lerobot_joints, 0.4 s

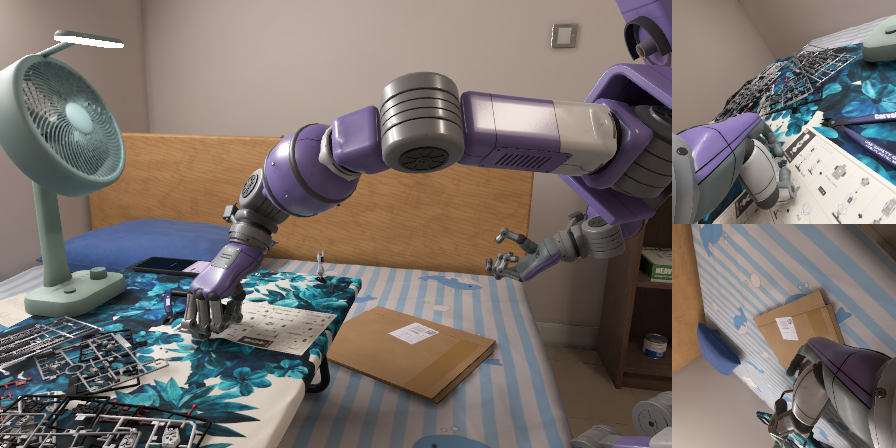R joints 117 33 -123 130 -24 -60 -88, 483 52 246, 63 73 25, 29 7 -95, 23, tips 17 21 107, 17 73 108, 6 43 74, -10 40 66. L joints -17 108 26 71 -106 76 -65, 438 668 216, 0 0 -100, 40 -91 0, 9, tips 17 -30 106, 18 -64 107, 6 -44 74, -10 -40 66. Torso joints 189. Camera -267 903 563, 82 -51 -24, -53 -85 1
{"right_j1.pos": 117.0, "right_j2.pos": 33.4, "right_j3.pos": -123.5, "right_j4.pos": 130.5, "right_j5.pos": -23.5, "right_j6.pos": -60.1, "right_j7.pos": -87.7, "right_grip.pos": 24, "right_thumb_x.pos": 16.7, "right_thumb_y.pos": 20.6, "right_thumb_z.pos": 106.5, "right_index_x.pos": 16.5, "right_index_y.pos": 73.1, "right_index_z.pos": 107.6, "right_middle_x.pos": 6.1, "right_middle_y.pos": 43.4, "right_middle_z.pos": 74.3, "right_ring_x.pos": -10.1, "right_ring_y.pos": 40.5, "right_ring_z.pos": 65.8, "left_j1.pos": -16.7, "left_j2.pos": 107.5, "left_j3.pos": 25.9, "left_j4.pos": 71.2, "left_j5.pos": -106.2, "left_j6.pos": 76.0, "left_j7.pos": -64.5, "left_grip.pos": 9, "left_thumb_x.pos": 17.2, "left_thumb_y.pos": -29.9, "left_thumb_z.pos": 106.4, "left_index_x.pos": 17.8, "left_index_y.pos": -63.7, "left_index_z.pos": 107.4, "left_middle_x.pos": 6.5, "left_middle_y.pos": -43.7, "left_middle_z.pos": 74.1, "left_ring_x.pos": -10.1, "left_ring_y.pos": -40.0, "left_ring_z.pos": 65.9, "t1.pos": 189.3}

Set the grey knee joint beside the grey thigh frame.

{"right_j1.pos": 117.0, "right_j2.pos": 33.4, "right_j3.pos": -123.5, "right_j4.pos": 130.5, "right_j5.pos": -23.5, "right_j6.pos": -60.0, "right_j7.pos": -87.7, "right_grip.pos": 24, "right_thumb_x.pos": 16.7, "right_thumb_y.pos": 20.5, "right_thumb_z.pos": 106.5, "right_index_x.pos": 16.9, "right_index_y.pos": 73.0, "right_index_z.pos": 107.5, "right_middle_x.pos": 6.1, "right_middle_y.pos": 43.4, "right_middle_z.pos": 74.1, "right_ring_x.pos": -10.1, "right_ring_y.pos": 40.3, "right_ring_z.pos": 65.5, "left_j1.pos": -16.7, "left_j2.pos": 107.5, "left_j3.pos": 25.9, "left_j4.pos": 71.2, "left_j5.pos": -106.1, "left_j6.pos": 76.0, "left_j7.pos": -64.5, "left_grip.pos": 2, "left_thumb_x.pos": 17.2, "left_thumb_y.pos": -34.9, "left_thumb_z.pos": 106.4, "left_index_x.pos": 17.9, "left_index_y.pos": -59.7, "left_index_z.pos": 108.4, "left_middle_x.pos": 6.4, "left_middle_y.pos": -43.7, "left_middle_z.pos": 74.2, "left_ring_x.pos": -10.1, "left_ring_y.pos": -39.9, "left_ring_z.pos": 65.6, "t1.pos": 189.3}
